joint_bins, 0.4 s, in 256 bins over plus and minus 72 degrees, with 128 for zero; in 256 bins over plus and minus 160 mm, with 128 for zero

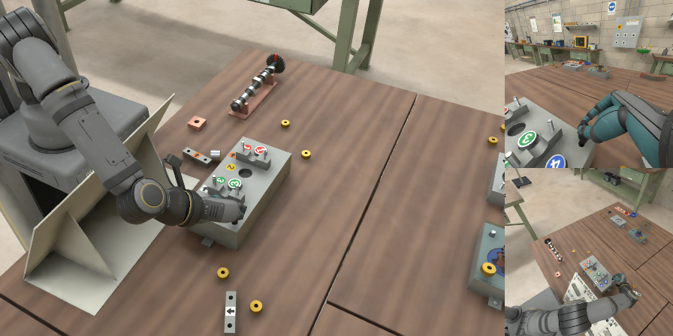R joints 38 42 19 94 59 48 -62, 546 -21 971, -11 67 -74, 99 17 1, 0, tips 12 31 104, 13 48 105, 6 38 53. Torso joints 592. Base. Camera 836 -501 1635, -33 63 -70, 88 47 0

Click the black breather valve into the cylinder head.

131 132 130 129 132 130 122 0 128 128 128 128 128 128 128 128 128 128 128 128 128
